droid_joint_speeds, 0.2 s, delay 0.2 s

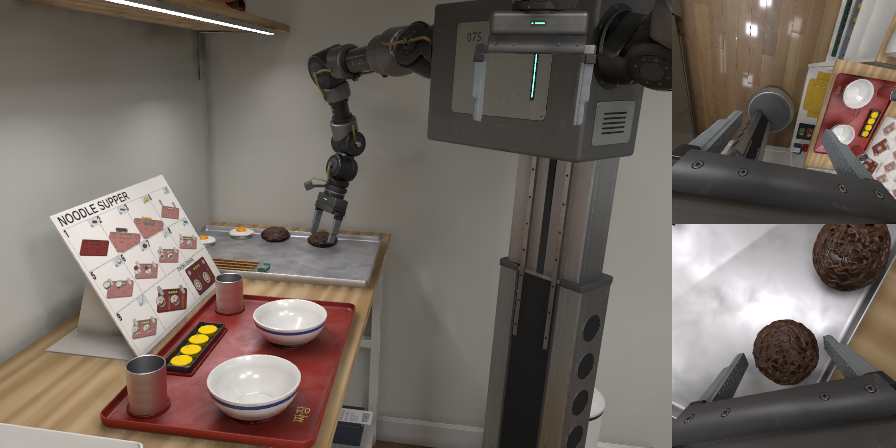R joints 17 89 -128 90 39 -3 -84, 60 -669 839, 29 -3 -95, -11 -99 0, 105. L joints 138 39 -107 139 -70 34 -128, 359 236 1274, 0 0 -100, 66 -75 0, 110. Torso joints 880. Base. Camera 979 697 1324, -56 -79 -26, -82 57 2

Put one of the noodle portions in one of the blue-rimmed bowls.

[0.00, 0.00, 0.00, -0.01, -0.01, 0.00, 0.00, 0.26, 0.00, 0.00, 0.00, 0.00, 0.00, 0.00, 0.00, 0.00, 0.000, 0.000, 0.000, 0.00]
